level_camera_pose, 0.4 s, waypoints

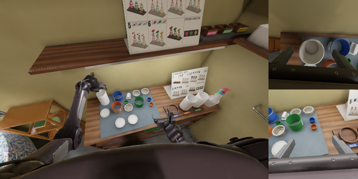R 199 664 260, -10 62 78, 99 0 12, 104. L -313 651 490, -7 94 34, 98 0 19, 108. Base. Head -7 53. Camera 1649, 0 80 60, 100 0 0
R550666315490562578599500512104 L422663372493594534598500519108 B500500500 E500500

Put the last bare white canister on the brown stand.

R550666315491562578599500512104 L421684372493594534598500520108
